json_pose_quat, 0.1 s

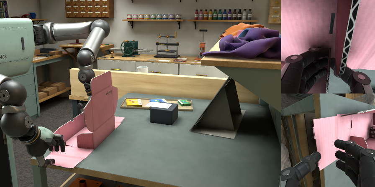R 594 -292 899, -10 67 -74, -12 73 68, 26, tips 0 -23 145, 23 21 146, 0 21 146, -23 21 146. L 572 82 875, 38 2 -92, -14 99 -3, 0, tips 0 9 145, 23 -6 143, 0 -7 146, -23 -7 146. Base. Camera 1223 -973 1352, -40 88 -26, 91 41 0
{"right": {"position": [0.594, -0.292, 0.899], "rotation": [0.023, 0.073, -0.929, -0.363], "gripper": 0.026, "thumb": [0.000, -0.023, 0.145], "index": [0.023, 0.021, 0.146], "middle": [0.000, 0.021, 0.146], "ring": [-0.023, 0.021, 0.146]}, "left": {"position": [0.572, 0.082, 0.875], "rotation": [0.195, -0.072, 0.978, -0.002], "gripper": 0.000, "thumb": [0.000, 0.009, 0.145], "index": [0.023, -0.006, 0.143], "middle": [0.000, -0.007, 0.146], "ring": [-0.023, -0.007, 0.146]}, "base": [0.000, 0.000, 0.000]}

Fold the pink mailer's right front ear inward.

{"right": {"position": [0.595, -0.293, 0.893], "rotation": [0.024, 0.073, -0.929, -0.363], "gripper": 0.027, "middle": [0.000, 0.022, 0.146], "ring": [-0.023, 0.022, 0.146]}, "left": {"position": [0.572, 0.085, 0.864], "rotation": [0.201, -0.069, 0.977, 0.005], "thumb": [0.000, -0.003, 0.139], "index": [0.023, -0.001, 0.144], "middle": [0.000, -0.001, 0.144], "ring": [-0.023, 0.000, 0.143]}}
